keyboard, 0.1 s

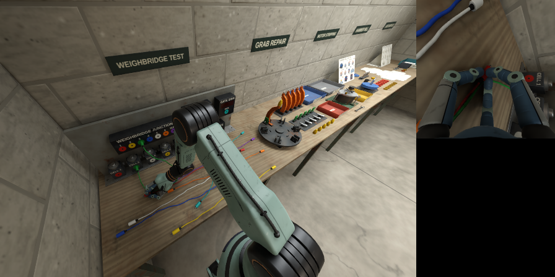R -305 701 324, -76 57 -30, -59 -42 69, 8, tips 0 -12 145, 8 4 144, -9 12 145. Base. Camera 1567, 0 69 72, 100 0 0

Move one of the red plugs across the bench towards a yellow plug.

> a2 r2 j1 x8
